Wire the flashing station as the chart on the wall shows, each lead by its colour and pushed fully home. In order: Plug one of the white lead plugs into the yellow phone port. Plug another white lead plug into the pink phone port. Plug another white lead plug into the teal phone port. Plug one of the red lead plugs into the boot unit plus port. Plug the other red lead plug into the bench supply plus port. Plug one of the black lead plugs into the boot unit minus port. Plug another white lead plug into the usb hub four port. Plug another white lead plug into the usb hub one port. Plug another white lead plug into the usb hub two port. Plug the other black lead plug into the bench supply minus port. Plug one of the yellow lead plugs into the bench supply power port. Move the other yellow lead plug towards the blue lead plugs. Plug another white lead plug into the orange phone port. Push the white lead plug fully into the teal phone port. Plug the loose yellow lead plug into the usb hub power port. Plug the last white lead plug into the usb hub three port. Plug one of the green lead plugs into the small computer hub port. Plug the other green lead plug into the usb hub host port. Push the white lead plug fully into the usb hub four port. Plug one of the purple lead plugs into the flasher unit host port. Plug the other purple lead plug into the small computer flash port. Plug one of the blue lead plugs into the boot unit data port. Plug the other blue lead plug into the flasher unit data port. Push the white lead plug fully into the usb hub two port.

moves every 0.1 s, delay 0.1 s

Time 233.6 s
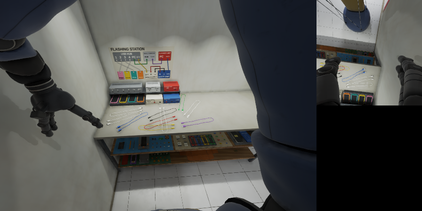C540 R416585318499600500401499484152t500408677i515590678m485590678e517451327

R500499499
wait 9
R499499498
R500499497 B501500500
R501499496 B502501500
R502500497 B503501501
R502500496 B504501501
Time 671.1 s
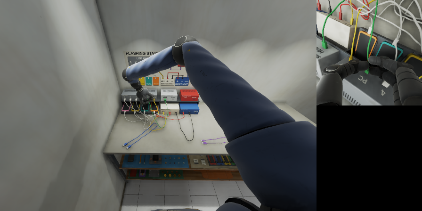C540 R477658453530591529411538474000t500488658i515507660m485510660e531528376

R499498498t500504499i500498499m500495498
R500498496t500503499i500499499m500496498
R500497495
hold
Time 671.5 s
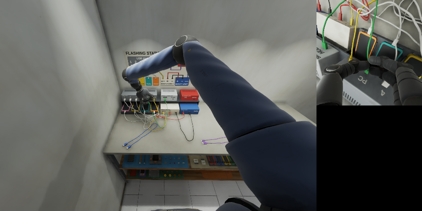C540 R477658452530591529411538475000t500489658i515507660m485510661e531528376

hold
Ri500498499
R499499498
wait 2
R498498497498500496500
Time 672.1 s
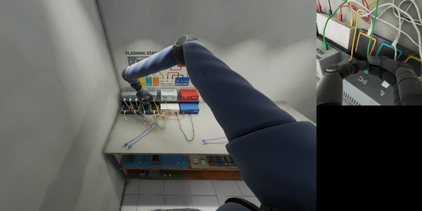C540 R477658451530591529411538475000t500489658i515507660m485509660e532527376

R497497496496499492500e467507494
R496497497
hold
R500499498500500499500
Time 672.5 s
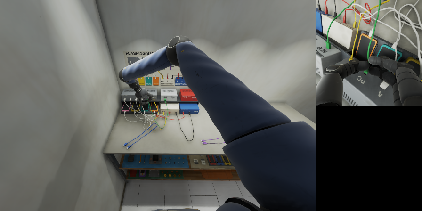C540 R476658450536589526414543472000t500488658i515507660m485509660e524528374

hold
hold
R499499500
R499500501
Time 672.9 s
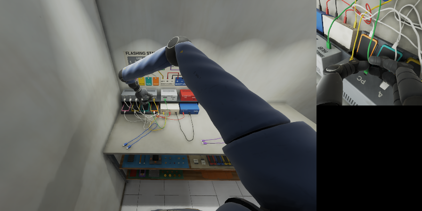C540 R476658450537589526414543472000t500488658i515507660m485509660e523528374

R500500502
R500499502
R500499502
R500499501
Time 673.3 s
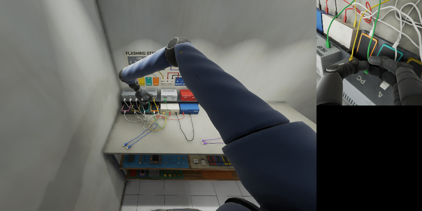C540 R476658451537589526414544472000t500488658i515507660m485509660e523529374

hold
R499498500
hold
hold
